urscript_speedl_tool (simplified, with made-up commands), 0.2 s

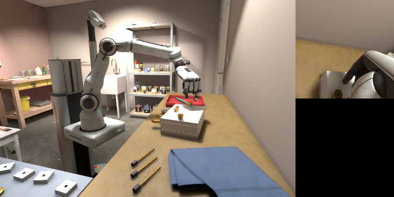R 262 241 990, 1 100 0, 53 0 -85, 27, tips 21 32 176, 21 101 178, 9 62 105, -14 58 92, -30 55 84. Base. Camera 385, 0 24 97, 100 2 0

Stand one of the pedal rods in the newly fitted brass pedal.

speedl(in_tool([0.002, -0.002, 0.000, 0.00, 0.00, 0.00]), a=5)
rq_move(204)
set_thumb([0.000, 0.000, 0.000])
set_index([0.000, 0.000, 0.000])
set_middle([0.001, -0.004, 0.005])
set_ring([0.000, -0.005, 0.008])
set_little([0.000, 0.000, 0.000])
set_base([0.000, 0.000, 0.00])
